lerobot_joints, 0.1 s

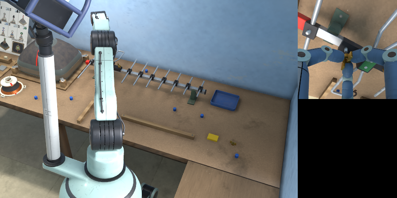R joints -32 40 58 -7 71 123, 532 329 834, 0 0 -100, 1 -100 0, 9, tips 0 -14 132, 11 6 131, -9 6 131. Torso joints 110. Base. Camera -751 -471 1915, 68 28 -68, 38 -92 0
{"j1.pos": -32.0, "j2.pos": 40.4, "j3.pos": 57.9, "j4.pos": -6.6, "j5.pos": 71.4, "j6.pos": 123.0, "grip.pos": 7, "thumb_x.pos": 0.0, "thumb_y.pos": -14.3, "thumb_z.pos": 132.0, "index_x.pos": 11.1, "index_y.pos": 5.8, "index_z.pos": 131.5, "middle_x.pos": -9.4, "middle_y.pos": 5.9, "middle_z.pos": 131.4, "t1.pos": 110.2, "forward.pos": 0.0, "left.pos": 0.0, "turn_left.pos": 0.0}

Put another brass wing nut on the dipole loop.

{"j1.pos": -32.0, "j2.pos": 40.2, "j3.pos": 58.7, "j4.pos": -6.5, "j5.pos": 70.6, "j6.pos": 123.1, "grip.pos": 0, "thumb_x.pos": 0.0, "thumb_y.pos": -8.3, "thumb_z.pos": 128.3, "index_x.pos": 5.0, "index_y.pos": -0.7, "index_z.pos": 125.8, "middle_x.pos": -4.5, "middle_y.pos": 2.8, "middle_z.pos": 128.3, "t1.pos": 110.3, "forward.pos": 0.1, "left.pos": -0.1, "turn_left.pos": 0.0}
